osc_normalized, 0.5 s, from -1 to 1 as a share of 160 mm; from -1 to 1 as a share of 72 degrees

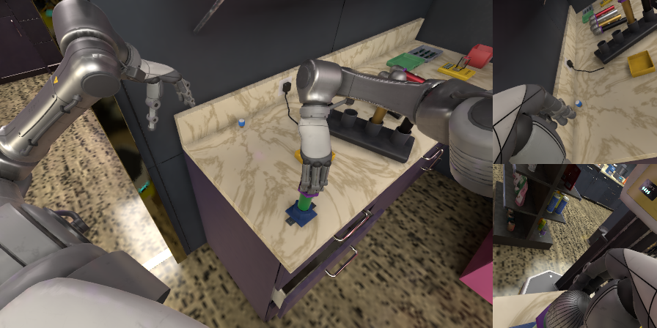R 542 109 175, 0 0 -100, -88 -48 0, 58, tips 13 14 134, 25 88 136, 7 88 136, -11 88 131. L 443 452 298, 0 0 -100, -100 0 0, 104, tips 9 10 133, 25 -112 135, 6 -113 135, -11 -113 131. Base. Camera 123 47 640, 58 36 -73, 52 -85 0

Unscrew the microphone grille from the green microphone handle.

[0.001, 0.000, 0.001, -0.003, -0.005, -0.792, -0.11, 0.000, 0.000, 0.000, 0.000, 0.000, 0.000, 0.000, 0.000, 0.000, 0.000, 0.000, 0.000, -0.001, -0.002, 0.001, 0.000, 0.000, 0.000, -1.00, 0.000, 0.000, 0.000, 0.000, 0.000, 0.000, 0.000, 0.000, 0.000, 0.000, 0.000, 0.000, 0.000, 0.000, 0.000]
